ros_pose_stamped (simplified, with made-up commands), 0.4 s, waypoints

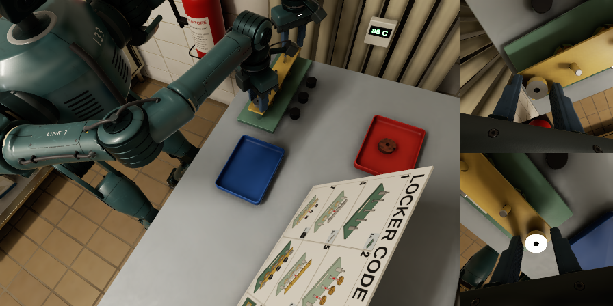R 426 172 80, 0 0 -100, 85 -52 0, 36. L 435 393 80, 0 -1 -100, -68 -74 1, 36. Base. Camera 650 -254 655, -33 39 -86, 89 44 -14
right_pose: {position: {x: 0.4261, y: 0.1724, z: 0.0796}, orientation: {x: -0.873, y: -0.488, z: 0.001, w: 0.001}}
right_gripper: {position: 0.0360}
left_pose: {position: {x: 0.4346, y: 0.3927, z: 0.0795}, orientation: {x: 0.932, y: -0.363, z: -0.001, w: 0.003}}
left_gripper: {position: 0.0360}
base: {forward: 0.0000, left: 0.0000, turn_left: 0.000}

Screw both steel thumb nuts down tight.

right_pose: {position: {x: 0.4257, y: 0.1716, z: 0.0796}, orientation: {x: -0.862, y: -0.507, z: 0.001, w: 0.001}}
right_gripper: {position: 0.0000}
left_pose: {position: {x: 0.4345, y: 0.3926, z: 0.0786}, orientation: {x: 0.939, y: -0.343, z: -0.001, w: 0.003}}
left_gripper: {position: 0.0000}
base: {forward: 0.0000, left: 0.0001, turn_left: 0.000}
